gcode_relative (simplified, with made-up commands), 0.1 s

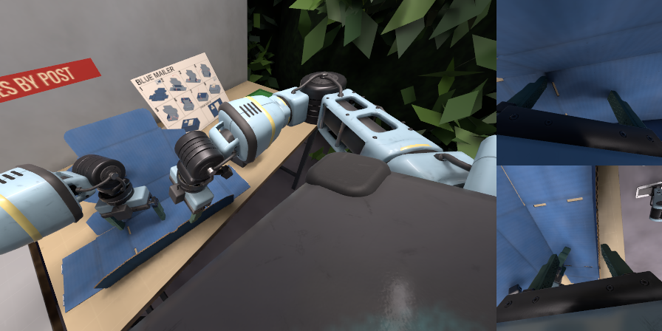R 429 -61 98, 24 30 -92, -97 -2 -26, 75. L 526 62 16, -11 5 -99, -42 -91 0, 109. Base. Head -40 48. Camera 148 -50 509, 51 -43 -74, -64 -77 0

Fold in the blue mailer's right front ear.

T1 G91 G1 X-14.7 Y-8.5 Z4.7 A-2.4 B-0.6 C7.7 S75.0
T2 G91 G1 X0.0 Y0.0 Z0.0 A0.0 B0.0 C0.0 S110.0
